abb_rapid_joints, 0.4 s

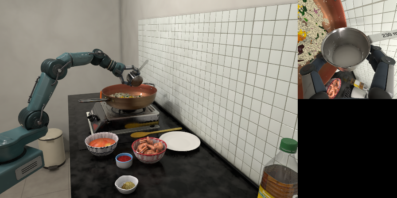R joints 3 15 22 68 -43 46 62, 649 -263 273, 52 -68 -52, 19 -50 84, 68, tips 0 -43 122, 10 40 123, -10 38 123. Torso joints 638. Camera -404 -855 536, 86 41 -30, 43 -90 0
MoveAbsJ [2.8,14.6,21.5,68.5,-43.4,45.5,62.5], vmax, fine, tool0;
g_MoveTo 67.9;
Set_thumb [0.0,-43.5,121.9];
Set_index [9.7,39.6,123.0];
Set_middle [-9.7,38.0,123.1];
Set_torso [637.6];

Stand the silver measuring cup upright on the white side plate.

MoveAbsJ [12.8,15.0,17.8,70.4,-14.9,38.5,64.6], vmax, fine, tool0;
g_MoveTo 53.1;
Set_thumb [0.0,-18.4,118.9];
Set_index [9.7,19.9,120.3];
Set_middle [-9.7,18.3,120.2];
